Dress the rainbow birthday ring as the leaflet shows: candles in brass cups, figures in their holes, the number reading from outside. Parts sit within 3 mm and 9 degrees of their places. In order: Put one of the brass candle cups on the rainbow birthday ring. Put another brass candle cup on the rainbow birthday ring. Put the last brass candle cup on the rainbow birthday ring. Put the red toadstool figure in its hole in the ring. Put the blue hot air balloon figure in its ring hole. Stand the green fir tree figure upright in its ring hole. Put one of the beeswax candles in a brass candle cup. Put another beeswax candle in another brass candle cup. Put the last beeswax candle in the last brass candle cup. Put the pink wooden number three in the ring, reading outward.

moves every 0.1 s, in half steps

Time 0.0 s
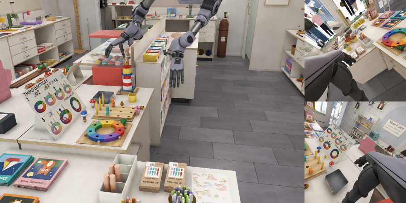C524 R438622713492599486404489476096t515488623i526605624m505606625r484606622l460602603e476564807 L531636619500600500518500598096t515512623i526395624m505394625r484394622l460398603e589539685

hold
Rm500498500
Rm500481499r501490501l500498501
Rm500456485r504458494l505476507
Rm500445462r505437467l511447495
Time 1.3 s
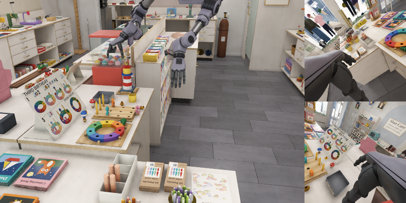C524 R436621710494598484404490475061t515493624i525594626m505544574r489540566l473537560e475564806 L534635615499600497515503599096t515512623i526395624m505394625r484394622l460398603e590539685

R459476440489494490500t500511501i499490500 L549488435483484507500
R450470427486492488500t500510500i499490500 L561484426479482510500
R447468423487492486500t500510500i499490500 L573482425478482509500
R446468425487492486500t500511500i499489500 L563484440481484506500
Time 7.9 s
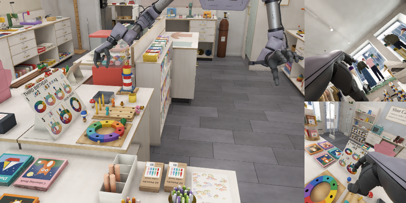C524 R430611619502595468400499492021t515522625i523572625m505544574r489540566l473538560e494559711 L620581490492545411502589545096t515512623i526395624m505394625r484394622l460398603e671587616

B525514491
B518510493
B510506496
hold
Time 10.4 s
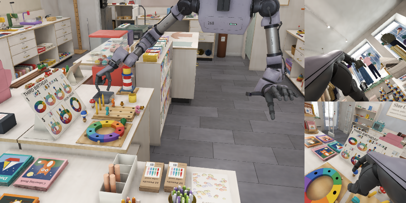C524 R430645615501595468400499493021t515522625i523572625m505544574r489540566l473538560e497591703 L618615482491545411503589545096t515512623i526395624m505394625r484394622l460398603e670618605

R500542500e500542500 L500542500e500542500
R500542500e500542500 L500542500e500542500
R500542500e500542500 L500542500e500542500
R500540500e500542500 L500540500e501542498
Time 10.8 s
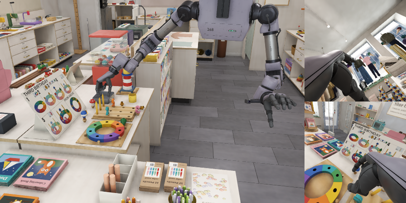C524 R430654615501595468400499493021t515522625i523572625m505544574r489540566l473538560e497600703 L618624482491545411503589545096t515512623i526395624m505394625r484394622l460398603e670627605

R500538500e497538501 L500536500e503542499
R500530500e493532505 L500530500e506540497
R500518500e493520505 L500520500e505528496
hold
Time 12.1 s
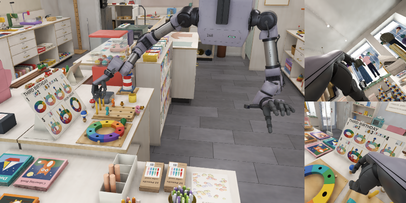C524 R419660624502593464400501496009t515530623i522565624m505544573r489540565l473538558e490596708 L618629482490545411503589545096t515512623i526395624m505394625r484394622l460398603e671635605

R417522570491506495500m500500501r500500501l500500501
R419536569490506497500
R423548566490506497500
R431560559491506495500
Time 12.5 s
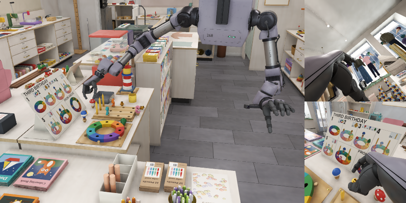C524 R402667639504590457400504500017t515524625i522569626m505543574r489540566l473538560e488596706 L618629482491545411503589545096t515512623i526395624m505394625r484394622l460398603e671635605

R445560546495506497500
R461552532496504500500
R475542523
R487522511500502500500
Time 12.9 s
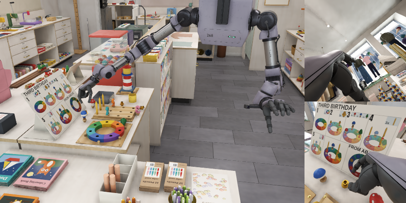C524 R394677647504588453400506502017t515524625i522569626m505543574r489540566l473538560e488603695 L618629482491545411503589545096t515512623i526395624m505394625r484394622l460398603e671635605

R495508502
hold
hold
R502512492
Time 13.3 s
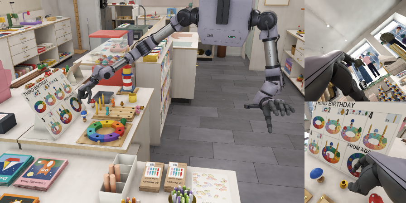C524 R393678647504588453400506503017t515524625i522569626m505543574r489540566l473538560e488604693 L618629482491545411503589545096t515512623i526395624m505394625r484394622l460398603e671635605

R502526483
R505536478
R505536478
R503536481
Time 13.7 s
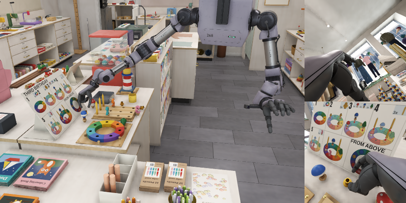C524 R394685643504588453400506503017t515524625i522569626m505543574r489540566l473538560e489608685 L618629482491545411503589545096t515512623i526395624m505394625r484394622l460398603e671635605

R500534482t500502500i500499500
R501528485i500498500
R502524488t500501500
R501514494
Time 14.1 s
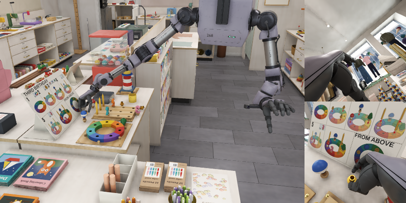C524 R394691640504588453400506503015t515526625i522567626m505543574r489540566l473538560e488609674 L618629482491545411503589545096t515512623i526395624m505394625r484394622l460398603e670635605

R500506496
R500502500
hold
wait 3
Rt500502500i500498500
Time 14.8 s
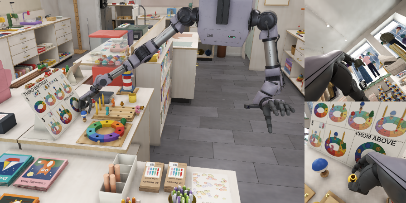C524 R394692639504588453400506503015t515526625i522567626m505543574r489540566l473538560e487608672 L618629482491545411503589545096t515512623i526395624m505394625r484394622l460398603e671635605

R501500503t500504499i500496499m500500499
Rt500507498i499494498m500500497r500500497l500500498
Rt500502500i500497500m500500501r500500499l500499500
Rt500502501i500498501m500500501r500500501l500500501
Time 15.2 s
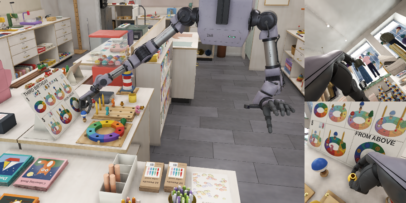C524 R394692640504588453400506503008t515530624i522562625m505543574r489540565l473537559e488609673 L618629482491545411503589545096t515512623i526395624m505394625r484394622l460398603e671635605

Ri500498501l500500501
Rt500504500i500496500
Rt500505500i500495500
Rt500503499i500498499
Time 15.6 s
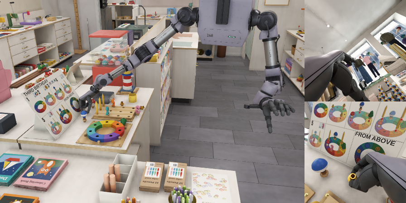C524 R394692640504588453400506503005t515532625i522560626m505543574r489540566l473537560e488608673 L618629482491545411503589545096t515512623i526395624m505394625r484394622l460398603e671635605

Rt500506498i499495498m500500498r500500498l500500498
Rm500500497r500500497
R500498500t501506498i500494498m500500497r500500497l500500497
R500482500t501506499m500500497r500500497
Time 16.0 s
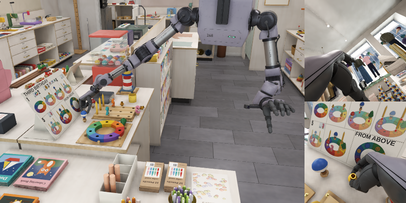C524 R394691639504588453400506503004t515532624i522560625m505544571r489540563l473537557e488609673 L618629482491545411503589545096t515512623i526395624m505394625r484394622l460398603e671635605

R500462500t501505499m500500497r500500497l500500498
R507442495500502500500m500500497r500501498l500501498
R518426487500504500500
R533418475500504500500t501506499
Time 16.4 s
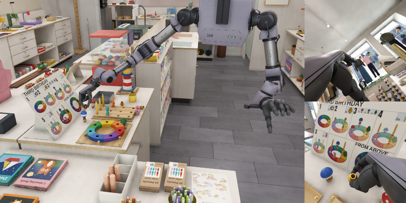C524 R397678638503589454400506505004t515532624i522559625m505544568r488541561l473538555e490608689 L618629482490545411503589545096t515512623i526395624m505394625r484394622l460398603e671635605

R547416466498506499500r500500499
R556420457498508499500t501507498i499494498m500500499l500501499
R561426453498510499500
R568438447498510499500r500501499
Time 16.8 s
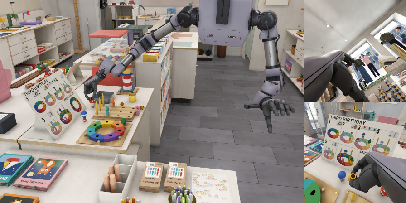C524 R408662629499589454401505512004t514533624i522560625m505544567r488541560l473539554e490599705 L618629482490545411503589545096t515512623i526395624m505394625r484394622l460398603e671635605

R574452444498512499500
R581470438498514499500
R582488437499514497500
R586504434499514497500
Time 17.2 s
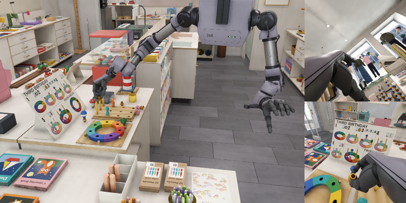C524 R424657616495588454403506522004t514533624i522560625m505544567r488542559l473539554e493604704 L618629482491545411503589545096t515512623i526395624m505394625r484394622l460398603e670635605

R582518437500512500500
R580536440500512500500
R575550442500512500500
R568562447501512498500
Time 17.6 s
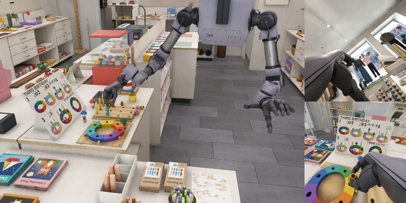C524 R441665603491588454405506530004t514533624i522560625m505544567r488542559l473539554e511625689 L618629482491545411503589545096t515512623i526395624m505394625r484394622l460398603e670635605

R561568453500510500500t502505499i499495499
R545570465500508500500r500499501
R533568476m500500501l500500501
R517556489
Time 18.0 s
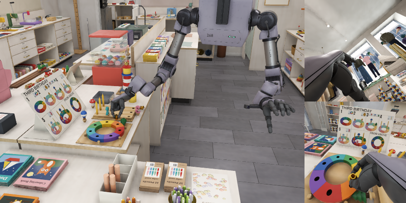C524 R449679596489589455406506535005t515532624i522560626m505544567r488541560l473539554e527634676 L618629482491545411503589545096t515512623i526395624m505394625r484394622l460398603e670635605

R506538497498502499500
R500522500
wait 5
R499500502
hold
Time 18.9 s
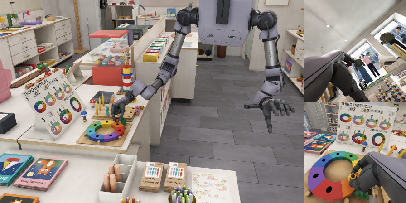C524 R450683596489588455407507536005t515532624i522560626m505544568r488541560l473539555e528634674 L618629482491545411503589545096t515512623i526395624m505394625r484394622l460398603e671635605

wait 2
R502502501
R503504499502500496500
R503506499
R501504498502500496500
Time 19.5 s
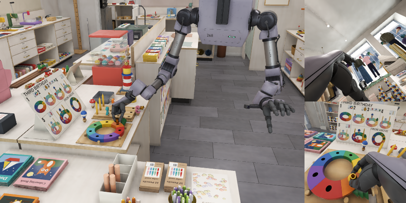C524 R450684596491589455407508536005t515532624i522560626m505544568r488541560l473539555e528634674 L618629482491545411503589545096t515512623i526395624m505394625r484394622l460398603e671635605

R500506500
R500510500
R500510500
R500508500
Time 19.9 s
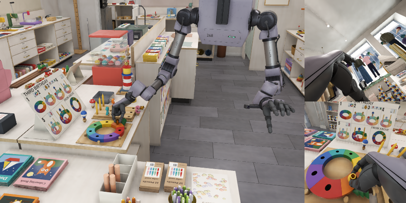C524 R450685596491589456407509536005t515532624i522560626m505544568r488541560l473539555e528635673 L618629482491545411503589545096t515512623i526395624m505394625r484394622l460398603e671635605

R500506500
hold
hold
hold
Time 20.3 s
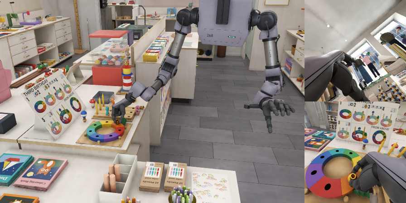C524 R450686596491589456407509536005t515532624i522560626m505544568r488541560l473539555e528635673 L618629482491545411503589545096t515512623i526395624m505394625r484394622l460398603e671635605

R500504500
R500508500
R500508500
R500508500t501504499i500496498
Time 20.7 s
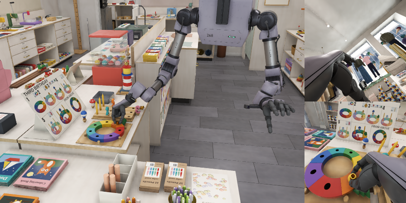C524 R450688596491589456407509536005t515532624i522560626m505544568r488541560l473539555e529635673 L618629482491545411503589545096t515512623i526395624m505394625r484394622l460398603e671635605

Rt500501500i500499500
Rt500499500i500501500
hold
Rt500499500i500501500
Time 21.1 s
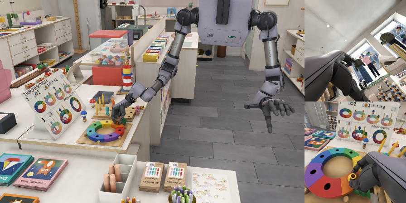C524 R450688596491589455407509536006t515531624i522561626m505544568r488541560l473539555e529635673 L618629482491545411503589545096t515512623i526395624m505394625r484394622l460398603e671635605

Rt500498500i500502500
Rt500496500i500504500
Rt500492500i501509500m500500502r500500502l500499501
Rt499490500i501510500m500500504r500499504l500499503
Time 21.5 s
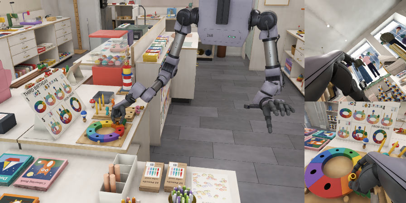C524 R450688596491589455407509536013t516526624i522565625m505543569r489541561l473539555e529635673 L618629482491545411503589545096t515512623i526395624m505394625r484394622l460398603e671635605

Rt499492500i501509500m500500505r500499504l500499504
Rt500498500i501507500r500500503
Rt500502500m500500502r500500502
Rt500503500i500504501m500500501
Rt500505499i500501500
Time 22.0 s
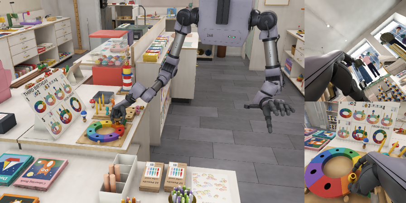C524 R450688596491589455407509536020t515523624i523571625m505543573r489540565l473538559e529635673 L618629482491545411503589545096t515512623i526395624m505394625r484394622l460398603e671635605

Rt500507499i500496500m500500498r500500498l500500498
R501502503m500500497r500500497
R503490508m500500497r500500497l500500498
R503474515t500495501i500501501m500500502r500500502l500500502
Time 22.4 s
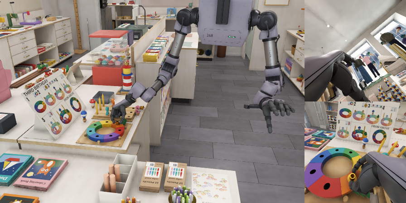C524 R450687597491589456407509536011t515529623i522567625m505543571r489540563l473538557e529635674 L618629482491545411503589545096t515512623i526395624m505394625r484394622l460398603e671635605

R503456524
R503450533504496500500m500500503r500500503
R504460545516490504500
R504480554525482508500
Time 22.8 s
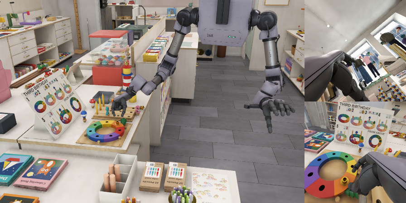C524 R451678604492591460406506533018t515524624i522569626m505543574r489540566l473538559e526633682 L618629482490545411503589545096t515512623i526395624m505394625r484394622l460398603e671635605

R505494556529480508500
R503500555531480509500
R502500553531480509500
R504500554531478509500
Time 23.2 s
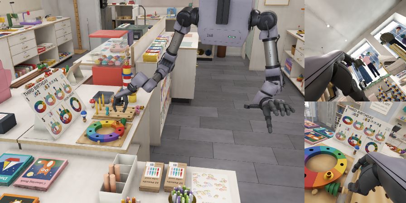C524 R452678616490597479402494519018t515524624i522569626m505543574r489540566l473538559e526631691 L618629482490545411503589545096t515512623i526395624m505394625r484394622l460398603e671635605

R505502556531478509500
R505502556531480509500
R504502554530480511500
R505502552528480510500
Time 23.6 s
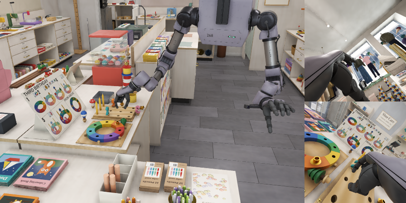C524 R453678628485599499401485501018t515524624i522569626m505543574r489540566l473538559e526628700 L618629482490545411503589545096t515512623i526395624m505394625r484394622l460398603e671635605

R506504555531478509500
R505504556531478509500
R504504554531480509500
R504502554529480508500
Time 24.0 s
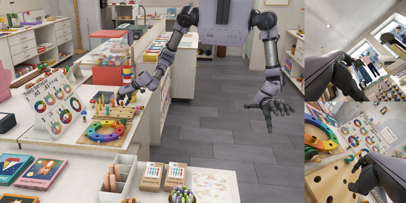C524 R454679641477595519404480482018t515524624i522569626m505543574r489540566l473538559e527624708 L618629482490545411503589545096t515512623i526395624m505394625r484394622l460398603e671635605

R506502555531480509500
R505504556530480511500
R505506556530480511500
R505506556529480508500
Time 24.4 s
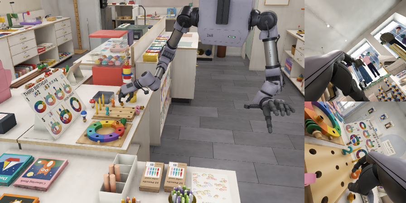C524 R455679653466587535409479463018t515524624i522569626m505543574r489540566l473538559e529620716 L618629482491545411503589545096t515512623i526395624m505394625r484394622l460398603e671635605

R505504552528480508500
R505504547525482508500
R504504536519488507500
R503502524513492505500
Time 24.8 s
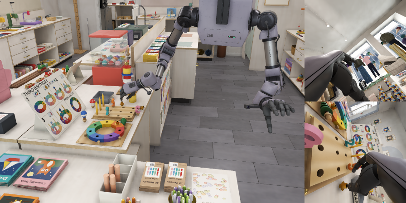C524 R455679663457578545416482449018t515524624i522569626m505543574r489540566l473538559e529615723 L618629482491545411503589545096t515512623i526395624m505394625r484394622l460398603e671635605

R501500512508496502500
hold
hold
hold
hold
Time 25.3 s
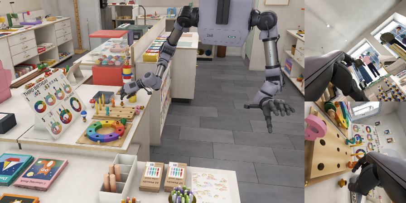C524 R455679665455576547417484447018t515524624i522569626m505543574r489540566l473538559e530614724 L618629482491545411503589545096t515512623i526395624m505394625r484394622l460398603e671635605

R492512507
R485524512
R480530517
R482530518
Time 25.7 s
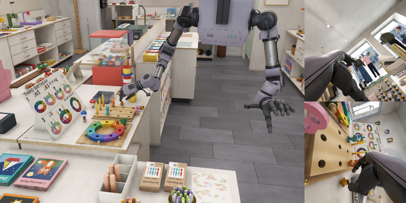C524 R453683667455576547417484447018t515524624i522569626m505543574r489540566l473538559e529615723 L618629482491545411503589545096t515512623i526395624m505394625r484394622l460398603e671635605

R484530519
R485528517t500502500i500498500
R485524515t500505499i499495499m500500499
R489520512t500502500i500498500m500500501
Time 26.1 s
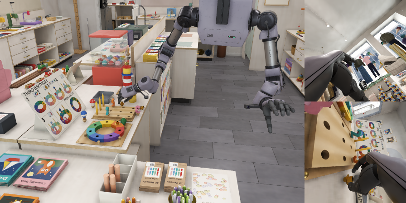C524 R449689671455576547417484447015t515526624i522567626m505543574r489540566l473538559e528615722 L618629482491545411503589545096t515512623i526395624m505394625r484394622l460398603e671635605

R494512508m500500501
hold
hold
Rm500500499
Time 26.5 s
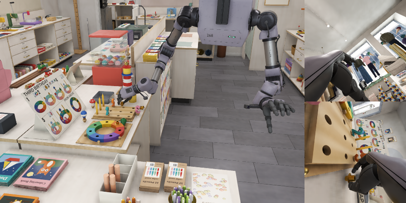C524 R449691672455576547417484447014t515526624i522567626m505543575r489540566l473538559e528615722 L618629482491545411503589545096t515512623i526395624m505394625r484394622l460398603e671635605

hold
hold
Rt500504500i500496500
Rt500505500i499494500
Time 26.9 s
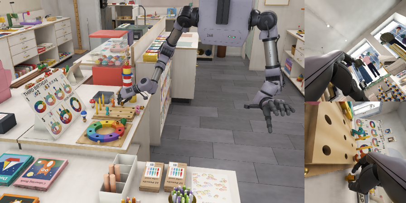C524 R449691672455576547417484447013t515527624i522566626m505543574r489540566l473538559e528615722 L618629482491545411503589545096t515512623i526395624m505394625r484394622l460398603e671635605

Rt500505500i499494500
Rt500505500i499494500
Rt500505500i499494500
Rt500501499i500498499
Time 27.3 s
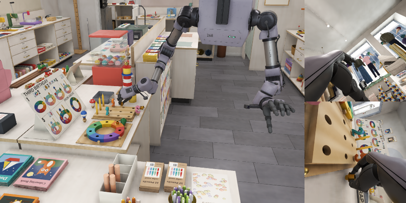C524 R449691672455576547417484447005t515532625i522560626m505543574r489540566l473538559e528615722 L618629482491545411503589545096t515512623i526395624m505394625r484394622l460398603e671635605

Rt501505498i500494497m500500499r500500499l500500499
Rt501506498m500500497r500500497l500500497
R500488500
R499468497m500500497r500500497l500500498
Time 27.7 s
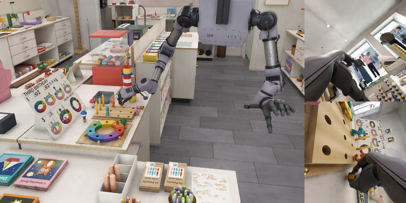C524 R449690672455576547417484447004t514532624i521558625m505543571r489540564l473538557e527615722 L618629482491545411503589545096t515512623i526395624m505394625r484394622l460398603e671635605

R502452483m500500497r500500497l500500498
R507450456500498500500m500500497l500500498
R512456425500496500500
R510464402500496500500m500501498r500501498l500501499
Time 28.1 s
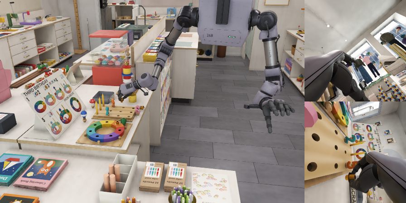C524 R450680663455576546418484446004t514532624i521558625m505543568r489540561l473538555e526615722 L618629483491545411503589545096t515512623i526395624m505394625r484394622l460398603e671635605

R503474389500494500500
R493482388500494500500
R483486390500494500500
R475490388500494500500
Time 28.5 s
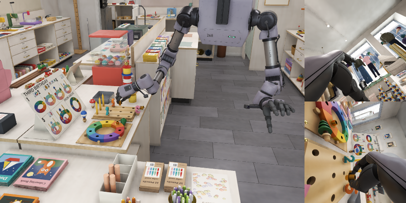C524 R448676640453576544420484443005t514532624i521558625m505544567r488541559l473539554e529628703 L618629482491545411503589545096t515512623i526395624m505394625r484394622l460398603e670635605

R467494390500494500500
R460498394499494502500
R453500399499494502500
R445500402500494500500
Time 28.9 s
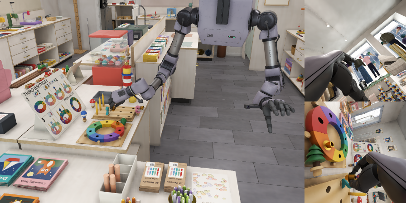C524 R440675618451576543422484439005t514532624i521558625m505544567r488541559l473539554e527634680 L618629482491545411503589545096t515512623i526395624m505394625r484394622l460398603e670635605

R436498406500494500500
R427498410500494500500
R427506424500494500500
R432514440497494501500
